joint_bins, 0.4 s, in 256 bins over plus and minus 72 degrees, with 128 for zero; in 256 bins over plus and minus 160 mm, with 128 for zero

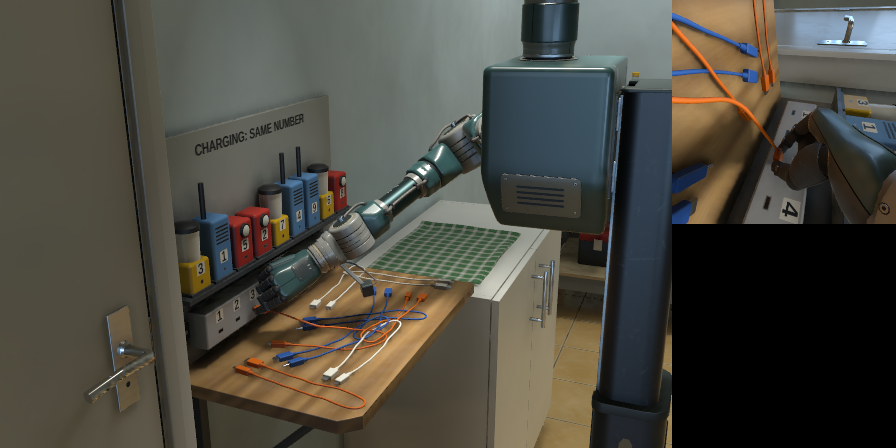R joints 59 45 -98 97 -14 -14 20, 577 -49 64, 78 2 -62, 0 100 5, 3, tips 15 33 124, 17 58 125, 6 45 62, -10 43 56, -22 42 51. Torso joints 821. Base. Camera -146 1043 625, 43 -85 -29, -90 -44 -3

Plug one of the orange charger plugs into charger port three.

129 127 128 126 129 129 128 0 128 128 128 128 128 128 128 128 128 128 128 128 128 128 128 128 128 128 128
